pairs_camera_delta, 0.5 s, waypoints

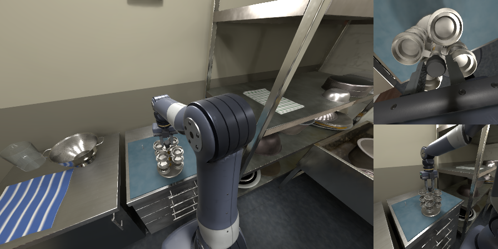R -100 95 638, 0 80 61, 98 -12 15, 36. Base. Camera 671, 0 -79 -61

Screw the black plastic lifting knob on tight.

position x=+0 y=+1 z=+0 rotation rx=+0.0 ry=+13.7 rz=+10.5 grip=-16 | base forward=+0 left=+0 turn_left=+0.0
